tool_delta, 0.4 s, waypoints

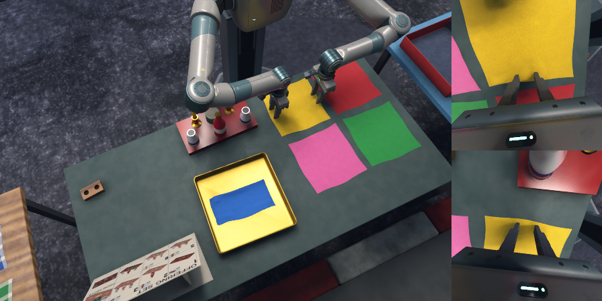R 169 1250 734, 0 100 0, -36 0 93, 40. L 372 1251 811, 0 100 0, -37 0 93, 40. Base. Camera 1274, -4 92 40, 100 4 0

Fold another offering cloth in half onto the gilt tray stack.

R502500511 L501502511 B500500500
